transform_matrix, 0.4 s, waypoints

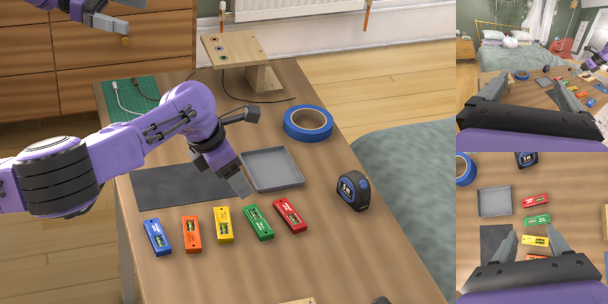R 612 -146 121, 47 6 -88, 12 -99 0, 60. L 497 282 241, 85 -52 -10, -53 -85 -5, 94. Camera 282 -1146 1038, 23 74 -63, 96 -27 4
right matrix: 0.875 0.118 0.469 0.612 0.103 -0.993 0.058 -0.146 0.473 -0.002 -0.881 0.121; gripper: 0.060
left matrix: 0.060 -0.527 0.848 0.497 -0.092 -0.848 -0.521 0.282 0.994 -0.047 -0.099 0.241; gripper: 0.094

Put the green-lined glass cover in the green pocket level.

right matrix: 0.880 0.128 0.457 0.611 0.111 -0.992 0.063 -0.146 0.461 -0.005 -0.887 0.121
left matrix: 0.060 -0.527 0.848 0.497 -0.092 -0.849 -0.521 0.282 0.994 -0.047 -0.100 0.241
